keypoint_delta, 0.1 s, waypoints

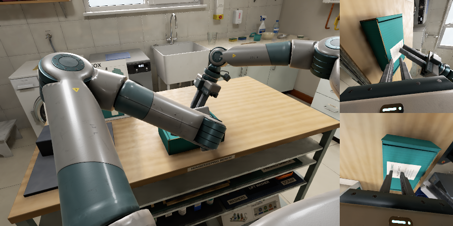R 76 443 720, -40 91 -12, 30 1 -95, 27. L 99 421 613, 7 50 86, -17 -85 51, 21. Base. Camera 539, -2 51 86, 100 5 0

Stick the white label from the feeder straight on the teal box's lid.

R508486470502500501502501501 L469430450495474516505524485 B500500499
